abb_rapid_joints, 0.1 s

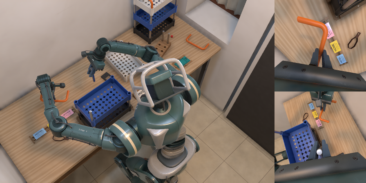R joints 86 7 -56 80 83 -93 -9, 493 82 1013, 10 48 -87, 98 -19 1, 13. L joints 92 38 -91 60 92 -90 -111, 591 310 852, -1 -1 -100, -73 68 0, 13. Torso joints 277. Base. Camera -396 547 2317, 40 -37 -84, -67 -74 1
T_ROB_R: MoveAbsJ [85.6,6.6,-55.8,79.9,82.8,-93.2,-8.9], vmax, fine, tool0;
T_ROB_R: g_MoveTo 13.1;
T_ROB_L: MoveAbsJ [91.6,38.1,-91.5,59.9,91.9,-90.4,-111.3], vmax, fine, tool0;
T_ROB_L: g_MoveTo 12.6;
Set_torso [276.6];
Set_base [0.0,0.0,0.0];

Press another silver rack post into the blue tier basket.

T_ROB_R: MoveAbsJ [88.7,-1.1,-57.3,72.9,83.7,-91.7,-10.8], vmax, fine, tool0;
T_ROB_R: g_MoveTo 0.1;
T_ROB_L: MoveAbsJ [91.4,38.1,-91.4,60.0,91.8,-90.2,-111.2], vmax, fine, tool0;
T_ROB_L: g_MoveTo 0.0;
Set_torso [278.4];
Set_base [0.1,0.0,0.0];
